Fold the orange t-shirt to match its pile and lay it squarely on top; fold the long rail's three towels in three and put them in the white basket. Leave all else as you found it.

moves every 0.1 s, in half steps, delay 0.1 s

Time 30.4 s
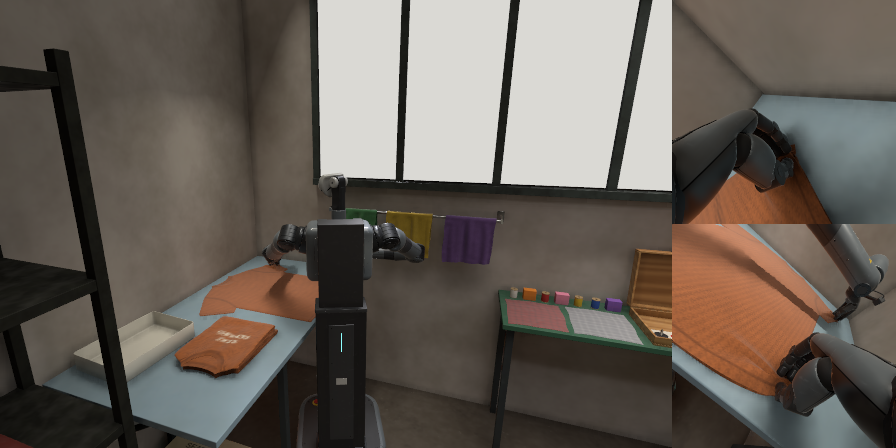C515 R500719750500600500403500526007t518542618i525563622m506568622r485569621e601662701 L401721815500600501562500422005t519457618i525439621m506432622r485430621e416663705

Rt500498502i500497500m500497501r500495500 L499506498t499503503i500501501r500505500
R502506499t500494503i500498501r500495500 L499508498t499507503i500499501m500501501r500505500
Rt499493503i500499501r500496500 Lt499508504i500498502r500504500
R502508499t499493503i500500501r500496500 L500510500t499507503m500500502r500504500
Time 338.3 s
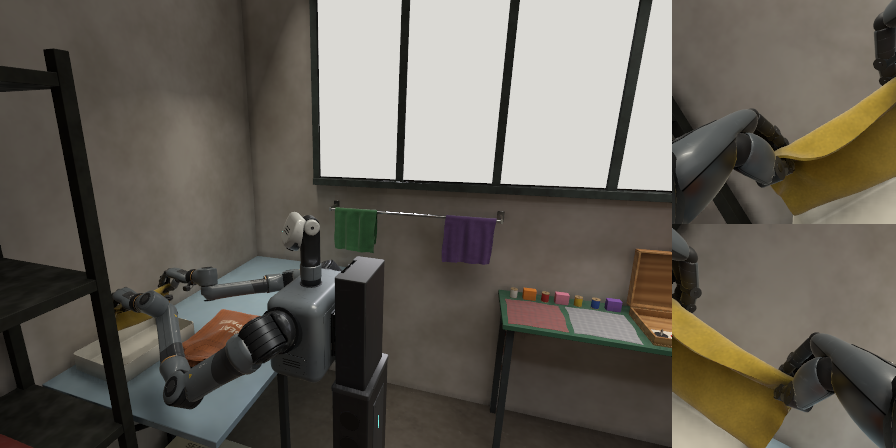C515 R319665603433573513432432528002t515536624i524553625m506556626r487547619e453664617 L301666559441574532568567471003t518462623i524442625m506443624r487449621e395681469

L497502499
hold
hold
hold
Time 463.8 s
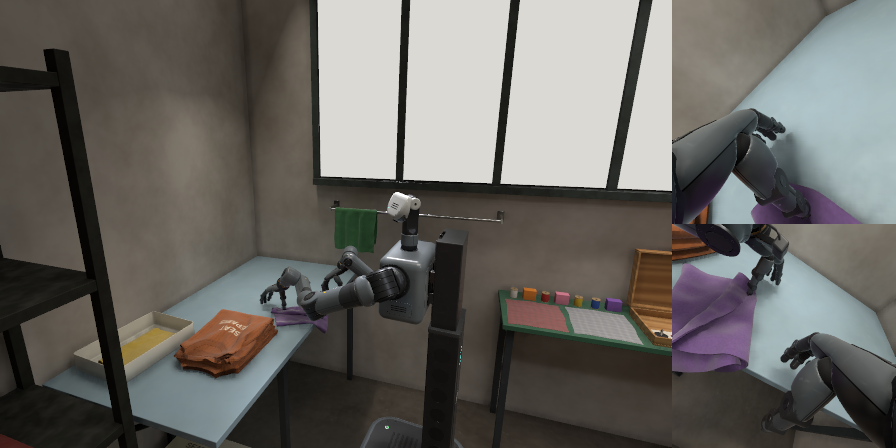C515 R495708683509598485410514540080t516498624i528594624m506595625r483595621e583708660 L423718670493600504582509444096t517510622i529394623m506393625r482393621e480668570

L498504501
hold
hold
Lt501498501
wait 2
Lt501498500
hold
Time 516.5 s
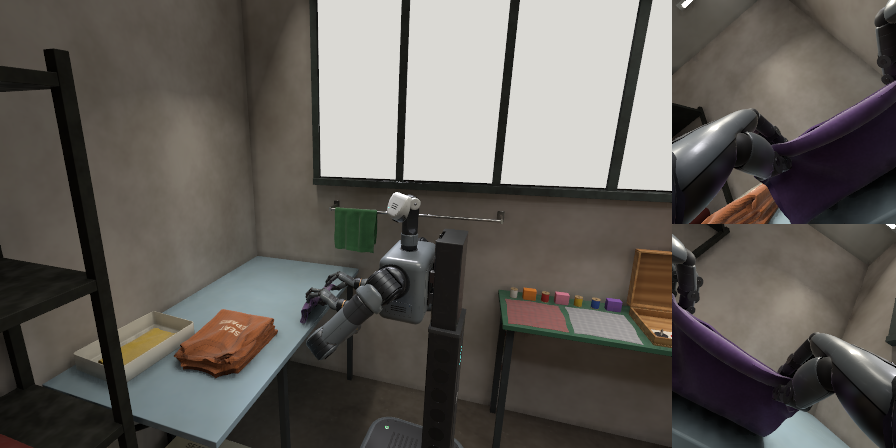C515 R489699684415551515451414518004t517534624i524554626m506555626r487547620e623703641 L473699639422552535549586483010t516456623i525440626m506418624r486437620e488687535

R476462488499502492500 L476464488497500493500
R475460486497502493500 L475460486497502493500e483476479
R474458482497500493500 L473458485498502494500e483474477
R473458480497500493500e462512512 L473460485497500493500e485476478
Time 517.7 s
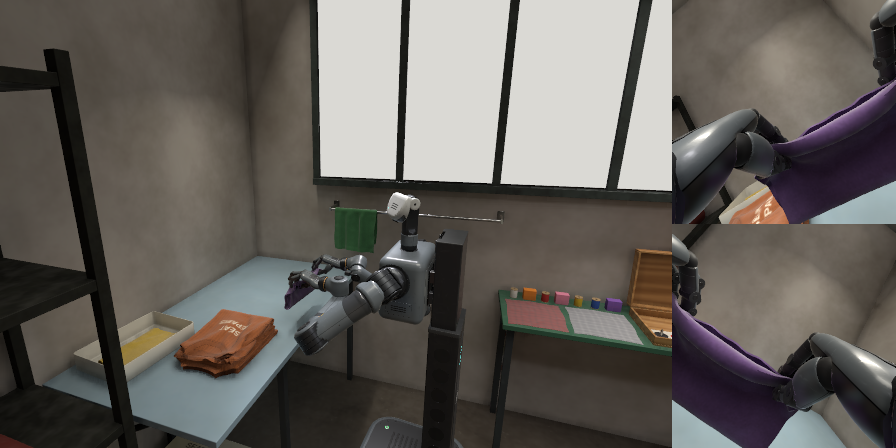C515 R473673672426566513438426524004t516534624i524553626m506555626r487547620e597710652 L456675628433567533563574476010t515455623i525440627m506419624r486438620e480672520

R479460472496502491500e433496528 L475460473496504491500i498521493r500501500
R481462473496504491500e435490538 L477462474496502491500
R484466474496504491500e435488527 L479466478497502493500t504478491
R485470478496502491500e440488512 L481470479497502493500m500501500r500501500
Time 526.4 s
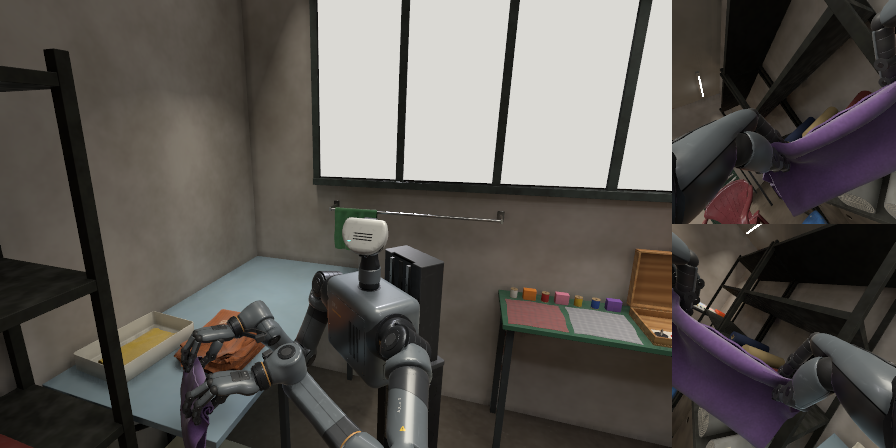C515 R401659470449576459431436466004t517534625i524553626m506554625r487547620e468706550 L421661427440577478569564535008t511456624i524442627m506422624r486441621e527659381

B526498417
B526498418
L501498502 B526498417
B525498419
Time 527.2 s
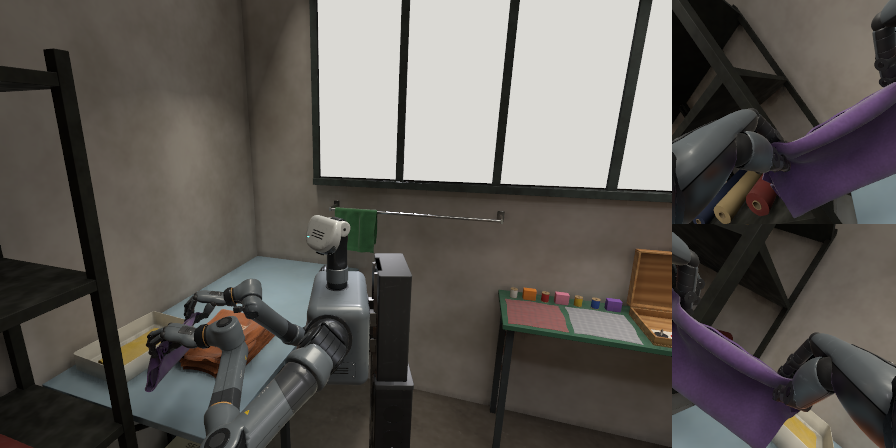C515 R377659535436576489423436503004t516534624i524553626m506555625r487547620e475706573 L375661488436577510577564497008t512456624i524441627m506422624r486441621e444659396

B521498433
Lt507475490 B520498436
B518498442
L503498497 B517498447
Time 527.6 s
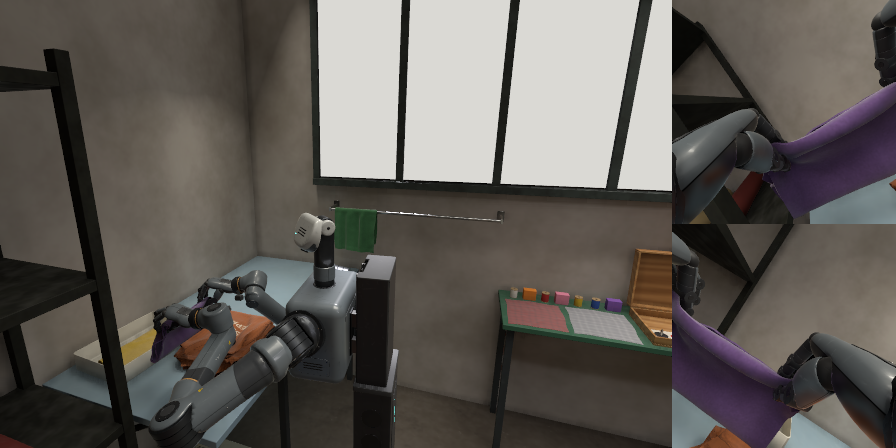C515 R377660565435576503426436519004t516534624i524553626m506555626r487547620e481706581 L365661520440577523574564481008t512456624i524441627m506422624r486441621e414659415

B515498452
R499500498 B514499457
B512499462
B510499467
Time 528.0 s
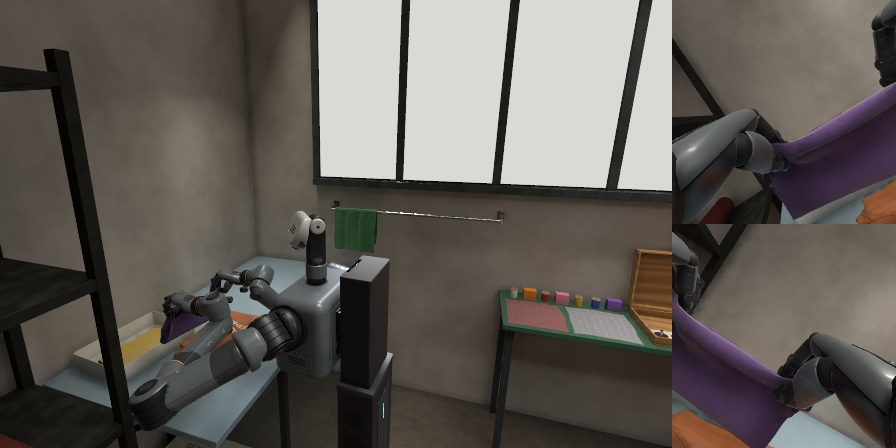C515 R381659586436576513430436531004t515534624i524553626m506555626r487547620e487706586 L362661543444577532571564470008t512457624i524441627m506422624r486441621e394659432

B508499472
L501498497 B506499479
B504499486
R500498496 L500500496 B503499492
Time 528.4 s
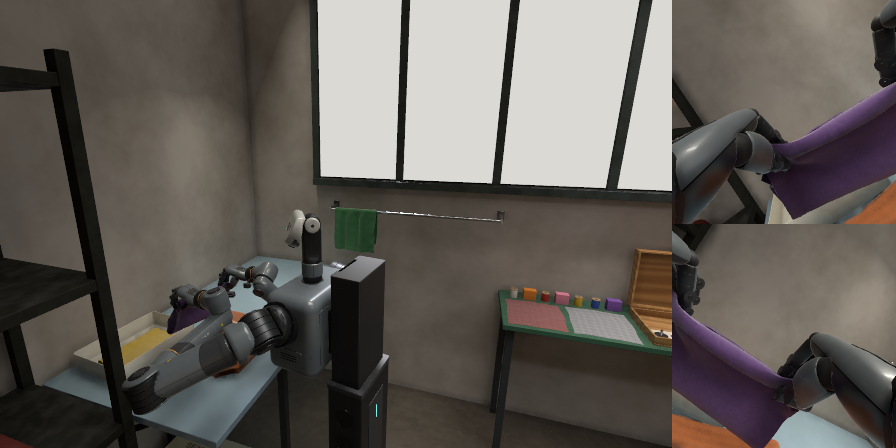C515 R385660597438576518433436536004t515534624i524553626m506555626r487547620e490706588 L362661556447577537568564464008t512457624i524441627m506422624r486441621e385659442

hold
hold
hold
hold
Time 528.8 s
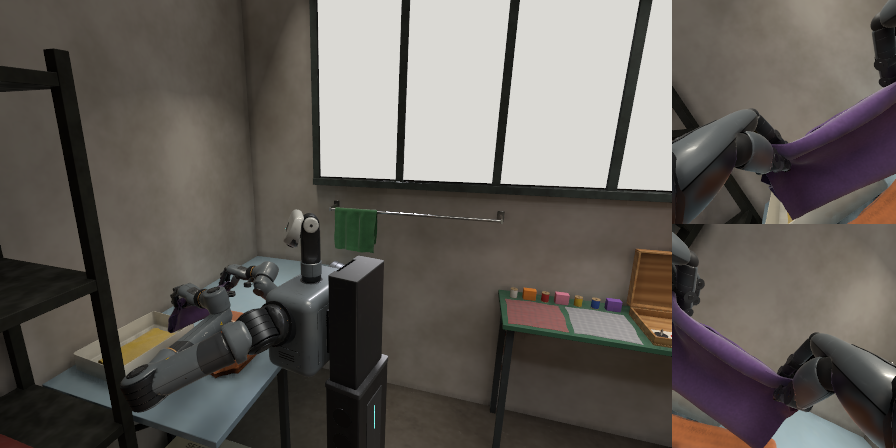C515 R385659598438576519433436537004t515534624i524553626m506555626r487547620e490706588 L362661557448577537567564463008t512457624i524441627m506422624r486441621e383659444

R501500502
hold
hold
B500500500
hold
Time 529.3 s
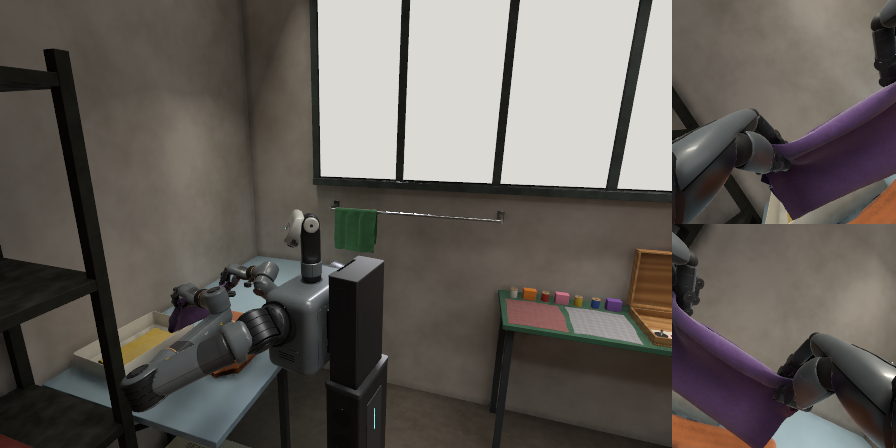C515 R385659599438576519433436537004t515534624i524553626m506555626r487547620e490706588 L362661557448577537567564463008t512457624i524441627m506422624r486441621e383659444

hold
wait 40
Le503510501
Le514542508
Le525572516
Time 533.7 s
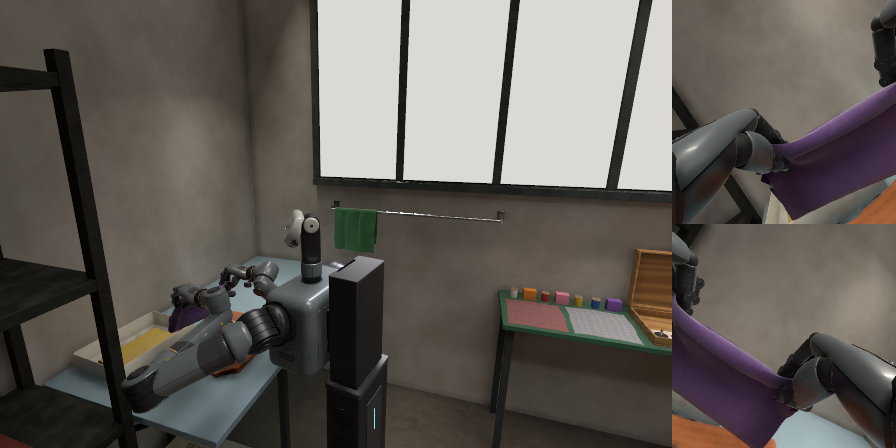C515 R385659599438576519433436537004t515534624i524553626m506555626r487547620e490706588 L362661557448577537567564463008t512457624i524441627m506422624r486441621e384660444

L500500500e532580522
Le536580527
Le542580531
Le548576535
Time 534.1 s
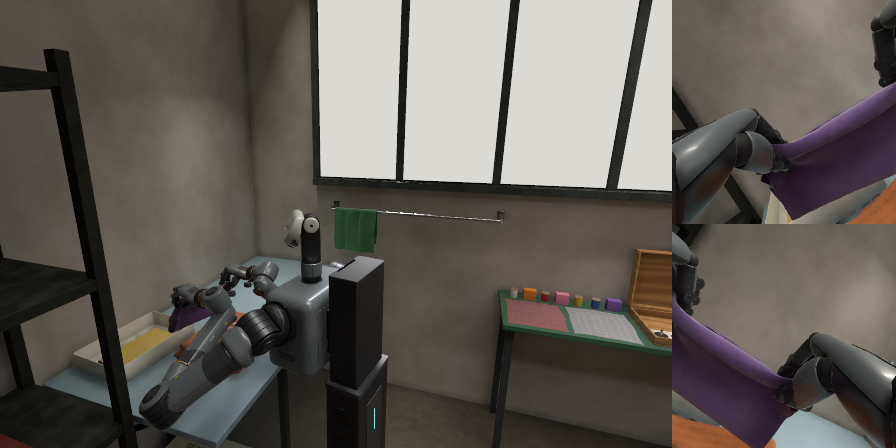C515 R385659599438576519433436537004t515534624i524553626m506555626r487547620e490706588 L362661557448577538567564463008t512457624i524441627m506422624r486441621e390676448

Le554572539
Le558568544
Le562564549
Le549546539
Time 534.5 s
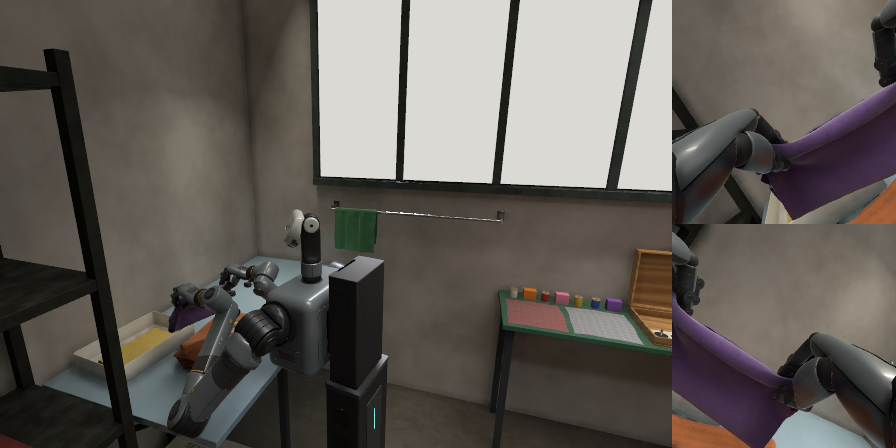C515 R385659599438576519433436537004t515534624i524553626m506555626r487547620e490706588 L362661557448577538567564463008t512457624i524441627m506422624r486441621e405696460

hold
hold
hold
hold
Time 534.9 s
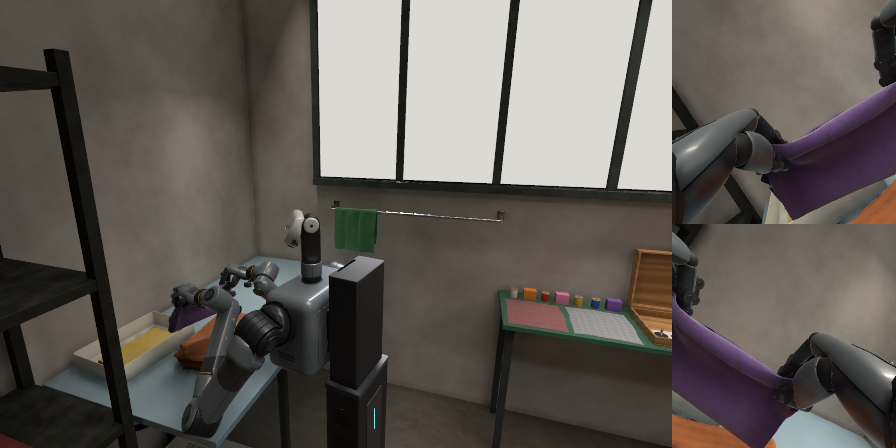C515 R385659599438576519433436537004t515534624i524553626m506555626r487547620e490706588 L362661557448577537567564463008t512457624i524441627m506422624r486441621e408698462

R487500501 L489500500
R475500501 L477500500
R462500502500498500500 L464500501500498500500
R451500502501498502500e474486521 L457500499501498502500
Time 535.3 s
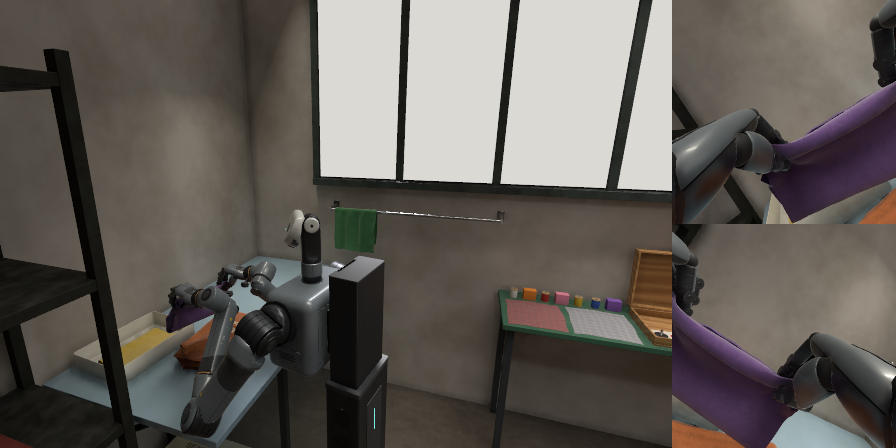C515 R381659599438576519433436537004t515534624i524553626m506555626r487547620e488706588 L359661558448577537567564463008t512457624i524441627m506422624r486441621e407698462

R445498502501498502500e469482525 L449498500501498502500
R441500503501496502500e465478526 L444498500501498502500
R437500503e464478522 L442500501501498502500
R437500503501498502500 L442500501501498502500
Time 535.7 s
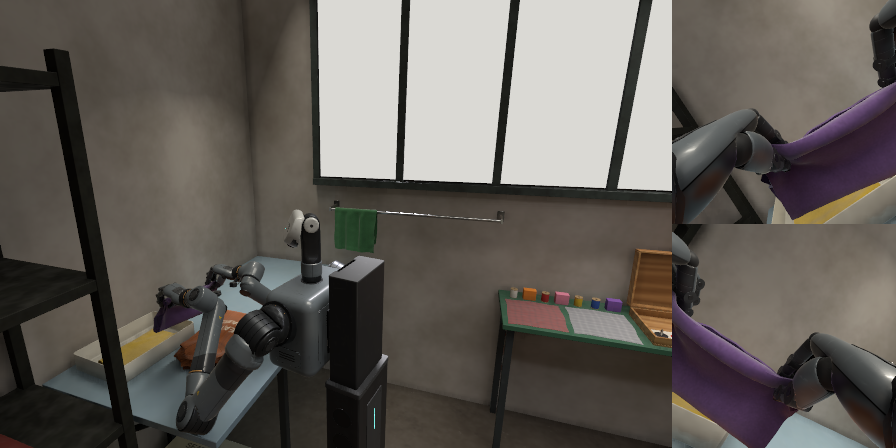C515 R369659599437575518433435535004t515534624i524553626m506555626r487547620e481702593 L347661558446576537567565465008t512457624i524441627m506422624r486441621e405696462

R437500503501496502500 L442498501501498502500
R437500503501496502500 L442498501501496502500
R439500502e463476510 L442500501501496502500
R439500504501496502500e467472519 L442500501501498504500
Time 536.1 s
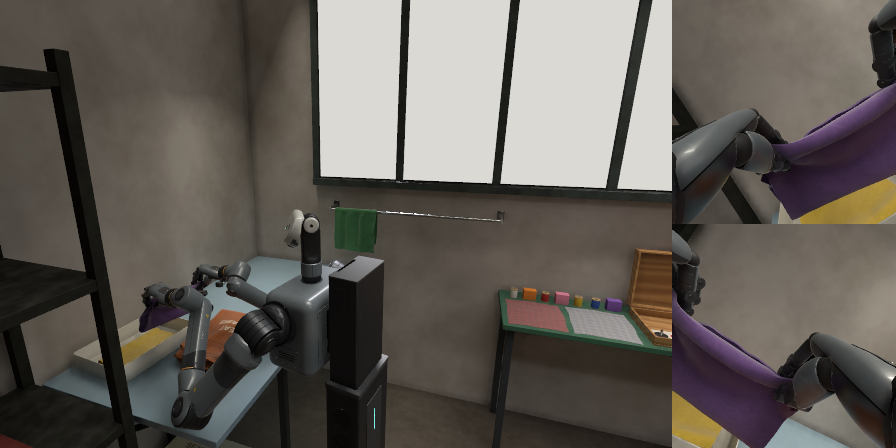C515 R355659600436575517433434534004t515534624i524553626m506555626r487547620e472697595 L334661558445575535568565466008t512456624i524441627m506422624r486441621e401693463

R438500505501496504500e468468523 L443498502501498504500
R438500505501496504500e465470515 L443498502501496502500
R440500506501496502500 L443500502501496502500
R439502504 L443502502
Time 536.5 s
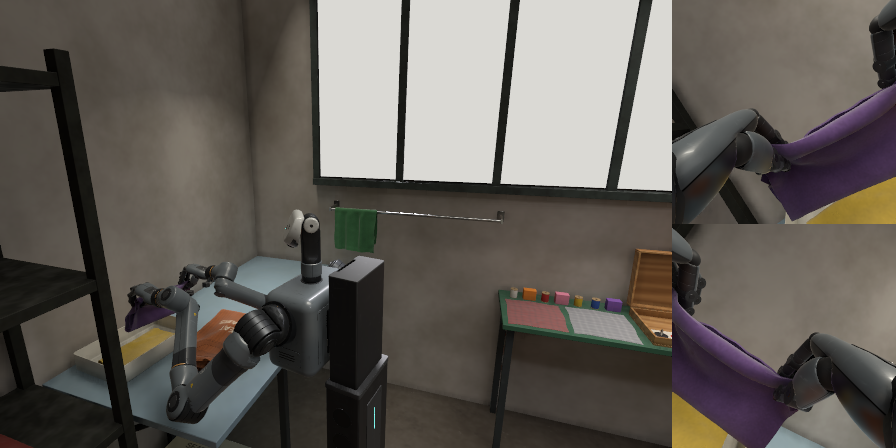C515 R341659601434574516433433531004t515534624i524553626m506555626r487547620e464691599 L321661559443575534568567468008t512456624i524441627m506422624r486441621e398690466

R437504503501498502500e465470498 L443504502501498502500
R439508502501496502500e469462514 L442506501501498502500
R446510506501496502500e474466510 L449508502501498504500
R453512507e475476497 L456510504
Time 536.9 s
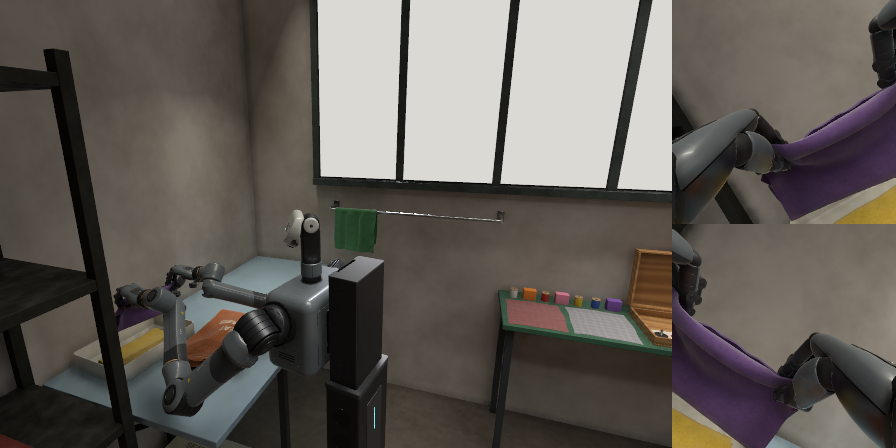C515 R327661602434573515432433530004t515534624i524553626m506555626r487547620e456683599 L308662559442574534568567470008t512456624i524441627m506422624r486441621e394687469

R461512504501498502500e480482493 L465512503501498502500
R473510502e488484502 L475510501
R487506501501498502500e496490506 L488504502501498502500
hold
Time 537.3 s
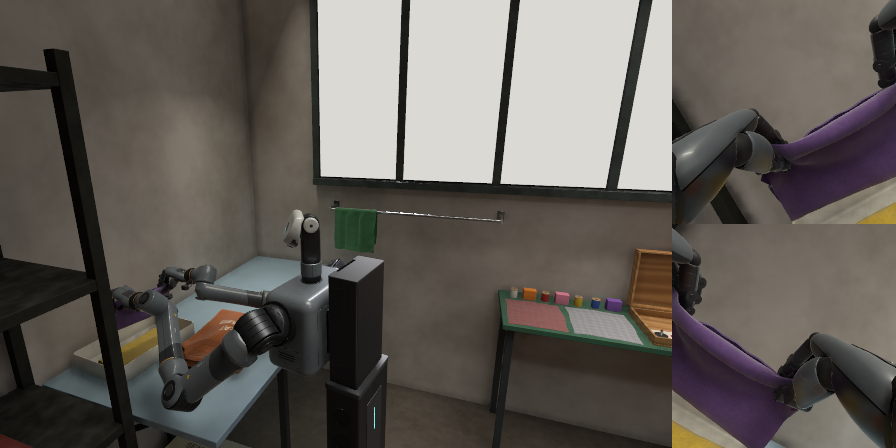C515 R319663603433573514432432529004t515534624i524553626m506555626r487547620e451678599 L301664560440573533567568471008t512456624i524441627m506422624r486441621e393685471

hold
R500498500
hold
R500500500
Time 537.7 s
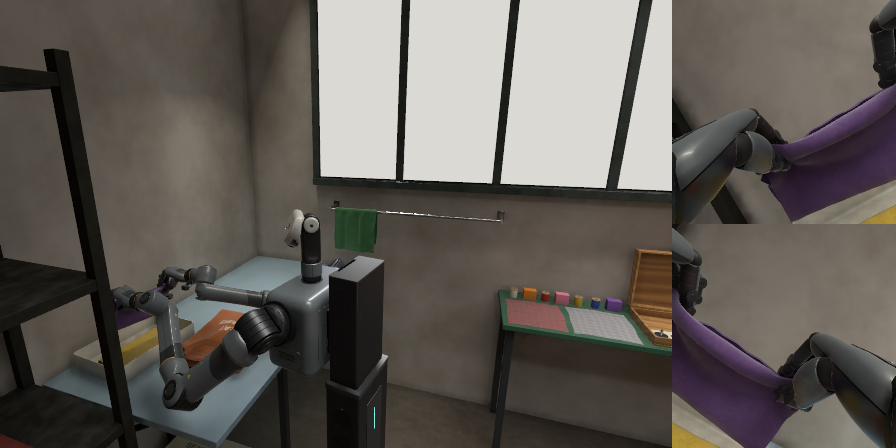C515 R319663603432572514433432528004t515534624i524553626m506555626r487547620e451678599 L301664560440573533567568472008t512456624i524441627m506422624r486441621e393685472

hold
hold
hold
hold
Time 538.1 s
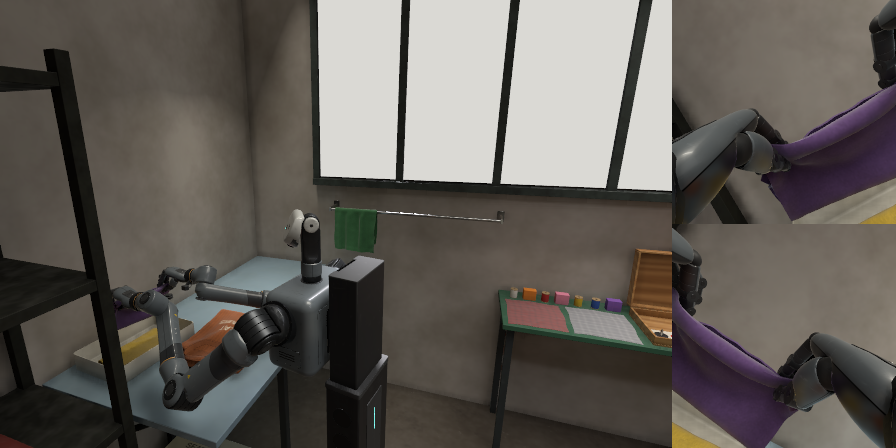C515 R319663603432572514433432528004t515534624i524553626m506555626r487547620e451678599 L301664560440573533567568472008t512456624i524441627m506422624r486441621e393685472

hold
R494502502 L496502500
R488504502 L487504501499500498500
R481506501499500498500 L482506503
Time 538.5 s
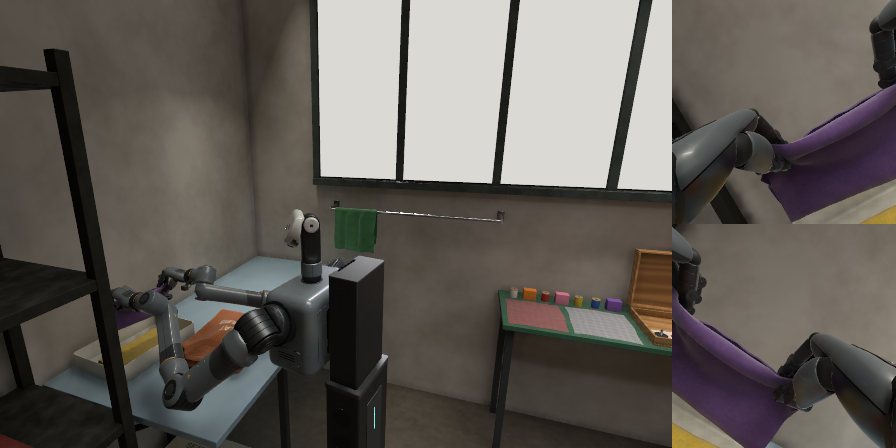C515 R318663604432572514433432528004t515534624i524553626m506555626r487547620e451678599 L300665560440573533567568471008t512456624i524441627m506422624r486441621e393685472

R477510502e486480503 L477510502499500498500
R474512506499498498500e485472510 L474512504499500498500
R473512508497498497500e481474501 L472512506499500498500
R472514506e479478491 L472514504499500496500
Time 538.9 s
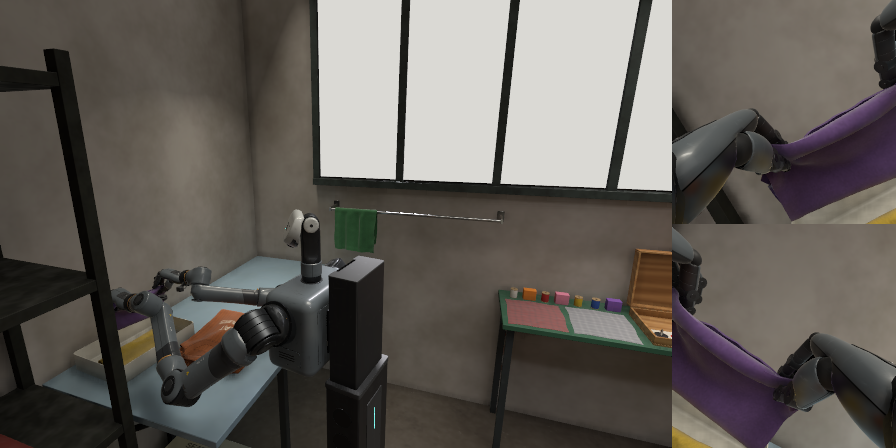C515 R312666605434574512431434529004t515534624i524553626m506555626r487547620e447672599 L294668561441574532569567471008t512456624i524441627m506422624r486441621e391683475

R472516504499500496500e480474493 L473514502499500496500
R472516504e480468497 L475516501499500496500
R474518506499500496500 L476518505
R479520508499498496500 L479520506499498496500
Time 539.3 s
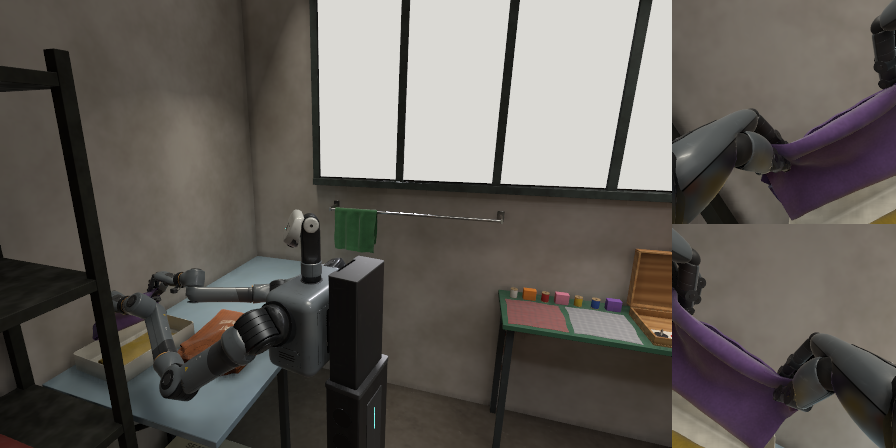C515 R306670605435575512430435529004t515534624i524553626m506555626r487547620e443668598 L289671562443576531571564471008t512457624i524441627m506422624r486441621e389681476

R481524505499498496500 L480524503499498496500
R482526505499498496500 L484524502499500496500
R484526504499500496500 L485528501499500496500
R486530503499500496500 L488528502499498496500
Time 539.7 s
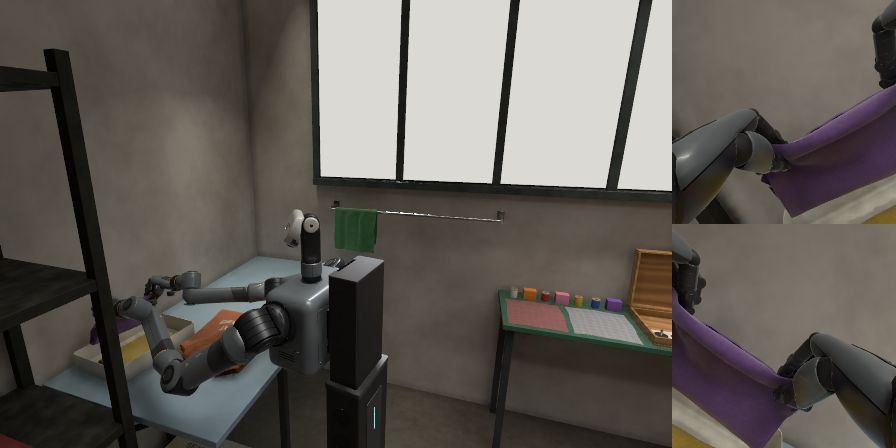C515 R302675607438578509427438529004t515534624i524553626m506555626r487547620e439664594 L284677563446578530573562471008t512457624i524442627m506422624r486441621e388679480

R486530503499498496500 L488530502499498496500
R489530504498498494500 L490530502499500496500
R491530504 L492530501499500496500
R494532500498500494500 L496530500498498494500
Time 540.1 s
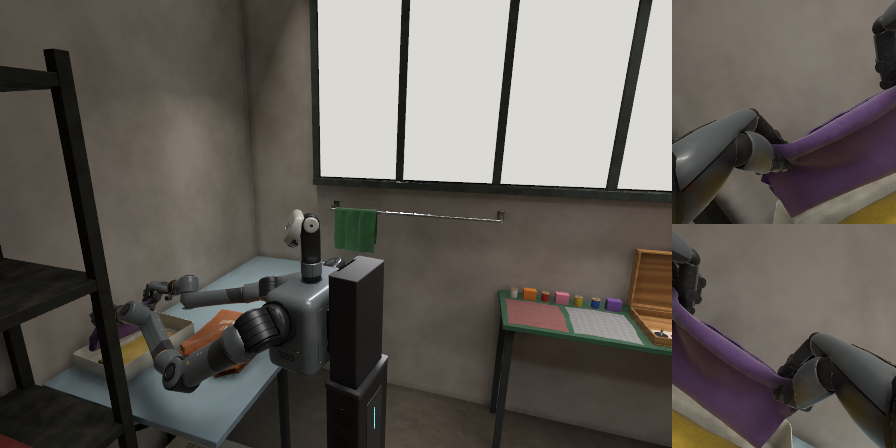C515 R299682607440580508425441529004t515534624i524553626m506555626r487547620e435660587 L282684563448580529575559471008t512457624i524442627m506422624r486441621e389679482

R497534499497500493500e481470456 L497532499498498494500
R504526500499500492500e491486478 L504530499497500493500
R508522505498500490500e503502507 L510530498494500490500
R514530497496500489500e513520534 L513528495494500490500
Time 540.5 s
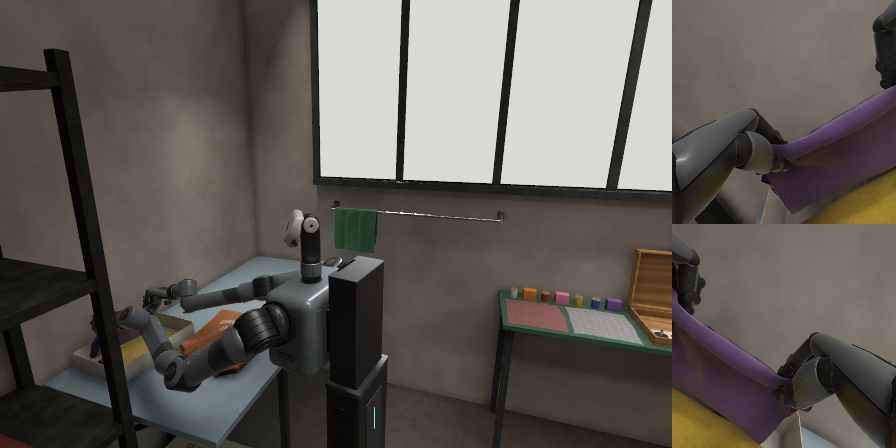C515 R299689607444583506422445530004t515534624i524553626m506555625r487547620e432655580 L282691563452584527578554470008t512457624i524442627m506422624r486441621e389679484

R518528495496500489500e518526542 L517526494496500489500
R521526492496500489500e519524538 L519524493496500489500
R521524492496500489500 L519522493496500491500
R521522492496500489500 L521524492496500491500
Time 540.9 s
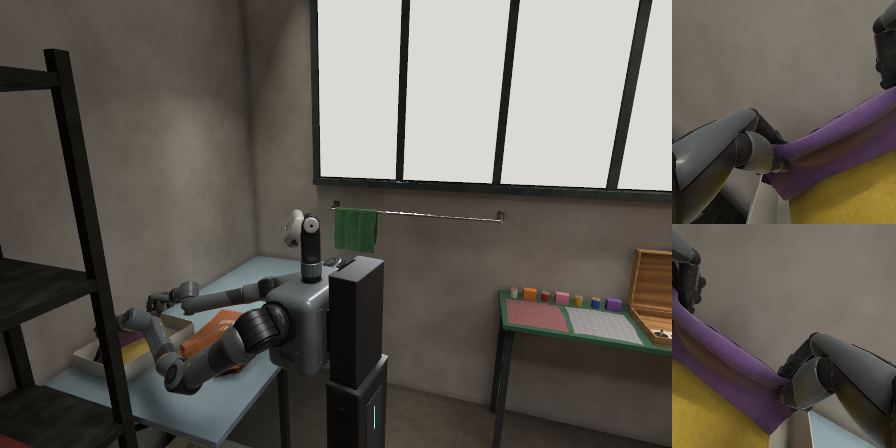C515 R303696605452588503417454532004t515534624i524553626m506555625r487547620e436660588 L287697562460589523583546469008t512457624i524442627m506422624r486441621e390681482

R521522492496500489500 L521524492496502489500e501504485
R523522493496500491500 L521520492496502489500
R523522493496500491500 L522520491496500489500
R522520491496500489500 L524520491496500491500
